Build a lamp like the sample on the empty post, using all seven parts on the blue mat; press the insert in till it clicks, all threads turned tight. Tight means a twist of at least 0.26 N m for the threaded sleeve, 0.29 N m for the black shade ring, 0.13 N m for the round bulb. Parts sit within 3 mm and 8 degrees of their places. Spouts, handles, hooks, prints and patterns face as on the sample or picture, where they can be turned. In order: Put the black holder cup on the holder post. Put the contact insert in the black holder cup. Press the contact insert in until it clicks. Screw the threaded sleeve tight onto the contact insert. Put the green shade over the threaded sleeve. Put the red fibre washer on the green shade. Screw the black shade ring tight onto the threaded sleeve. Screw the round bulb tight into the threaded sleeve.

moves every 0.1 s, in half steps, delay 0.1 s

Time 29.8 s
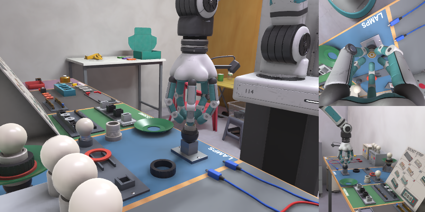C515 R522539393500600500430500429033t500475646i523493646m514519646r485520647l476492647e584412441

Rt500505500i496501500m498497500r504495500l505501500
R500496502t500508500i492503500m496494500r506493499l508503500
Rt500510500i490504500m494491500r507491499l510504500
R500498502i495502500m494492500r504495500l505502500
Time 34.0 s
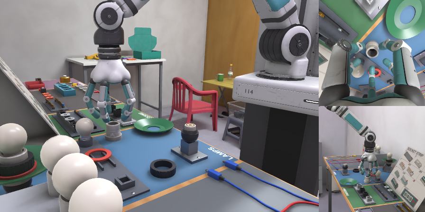C515 R470545418500600500542500409063t500460647i538488646m523532646r477532646l462488646e552425441

hold
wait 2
R502506500t500504500i497501500m498498500r502497500l503501500
R502516500t500506500i496501500m498497500r502496500l505501500
R504528499m498497500r502496500
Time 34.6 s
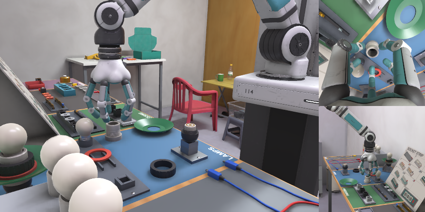C515 R471546417500600500542500409061t500462647i537488646m523531646r478531646l463488646e551426440

R502534502t500506500i496501500m498497500r503496500l505502500
R502530502t500506500i496501500m498497500r503496500l504502500
R502520502500500500500t500506500i496502500m498497500l504502500
Rt500506500i496502500m498497500r503496500l505501500
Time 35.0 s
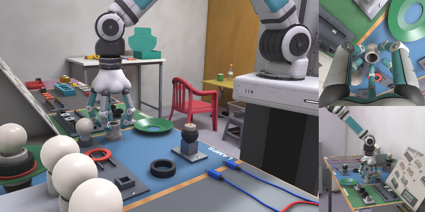C515 R471553417500600500542500409049t500470647i532489646m520528646r481526646l469490647e548428440

Rt500505500i496502500m498497500r503496500l505501500
R500498500t500506500i496501500m498497500l505501500
Rt500506499i496501500m498497500r503496500l505502500
Rt500501499i496501500m498497500r501500500l505502500
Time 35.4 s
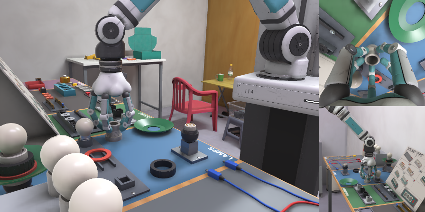C515 R471554417500600500542500409040t500476647i528491646m518525646r483523647l474491647e548428439

R502498502i496501500m498497500l505502500
Ri496501500m500501500r500500499l501500499
Ri498501500m500501500l500500499
Rt500507497i491503496m494492496r506490496l511504495
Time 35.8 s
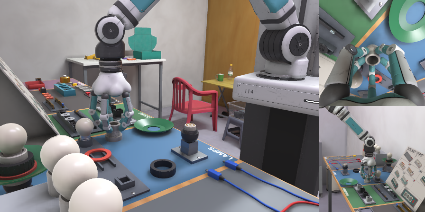C515 R471554417500600500542500409039t500475646i525492647m517524647r484524647l476492647e548428440

Rt500514494i482506491m488483491r512482491l520507490
R502496502t500513494i482506490r512483490l520507490
R502482500
R508464499501494504500
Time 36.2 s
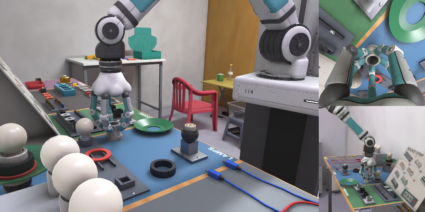C515 R471553417500600500542500409035t500478646i523492646m516522646r485522646l478492646e549428440

R532450486497474519500
R558444474492454536500t500513493i481507489m488483490r512482489l520508489
R579442466493440544500t500515492i479508487m486481488r513480487l522509487
R585442465498432545500t500517491i476509486m485479487r515478486l525510485
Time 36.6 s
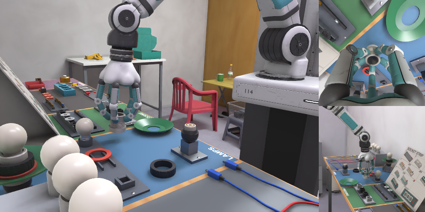C515 R478543413483598495562506421035t500478646i523492646m516522646r485522646l479492646e568416443

R587442463503428540500i476509485m485479486r515478485
R589440461509426529500
R588438459518422509500
R588438457528420487500
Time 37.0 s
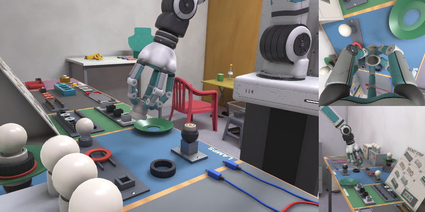C515 R497531405464592484589528464034t500478645i523492646m516522646r485522646l479492646e593410451

R586456455536418472500
R583486453536418463500
R570510460530432464500
R548518474520452474500
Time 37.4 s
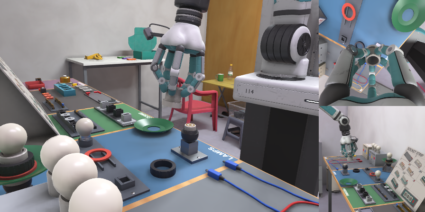C515 R516524395490599494596511527034t500478645i523492646m516522646r485522646l479492646e593410448

R526514487511474484500
R510506496505490493500
hold
hold
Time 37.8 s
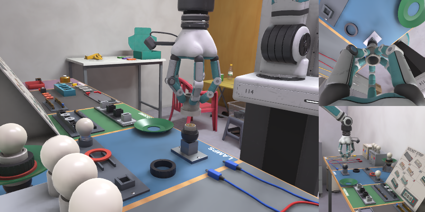C515 R521527392500600501590500543034t500478645i523492646m516522646r485522646l479492646e589411445

hold
R500514502
R500528502i477509486m485478486r516478485l524511484
R502530502
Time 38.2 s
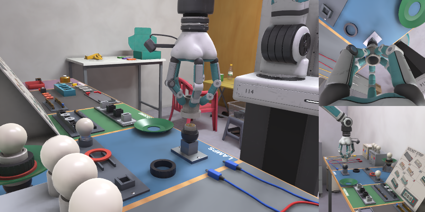C515 R521530392500600501590500543034t500478645i523492646m516522646r485522646l479492646e588411444

R500524502
R500520502
R500516502
R500516502
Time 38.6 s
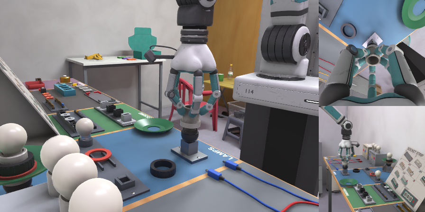C515 R521535392500600500590500543034t500478645i523492646m516522646r486522646l479493646e586411442

R500516502500504500500
R500510502500522500500
R501502504498546500500
R501502504498574500500
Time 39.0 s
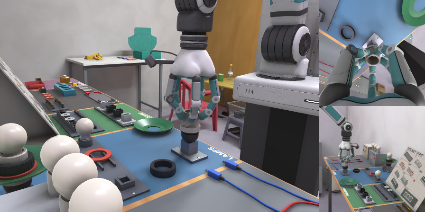C515 R521537392500600500596500528034t500478645i523492646m517522646r486522646l479493646e584412442

R501502504500596500500
R501502504500604500500i478511486r514476485l524510485
R501502506500606500500
R501502506500606500500
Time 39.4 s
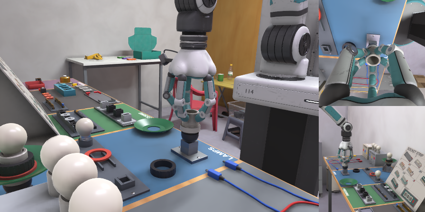C515 R521537393500600500590500457034t500478645i523492646m517522646r486522646l479493646e585412442

R501502504500606500500
R503502504500606500500
R503502504500608500500
R503502504500608500500
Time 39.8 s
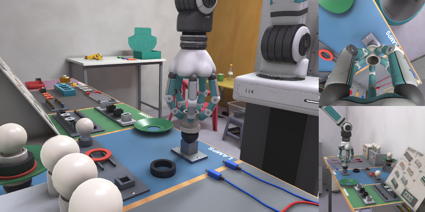C515 R521537393500600500534500406034t500478645i523492646m516522646r485522646l479493646e585412442

R503502504500606500500
R503502504500606500500
R502502502500606500500
R502502502500606500500
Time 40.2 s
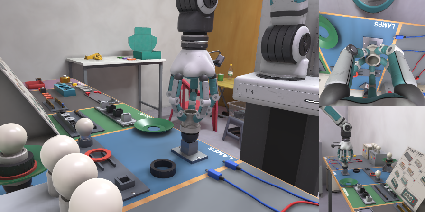C515 R522537394500600500459500409034t500478645i523492646m516522646r485522646l479493646e585412442

R502502502500606500500
R502502502500606500500
R502502500500606500500
R502502500500606500500
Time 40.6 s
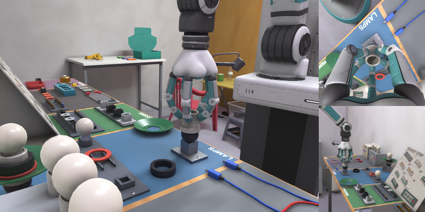C515 R522537393500600500407500463034t500478645i523492646m516522646r485522646l479493646e585412442

R502502500500606500500
R500502500498606500500
R500502500498606500500
R500502500500606498500
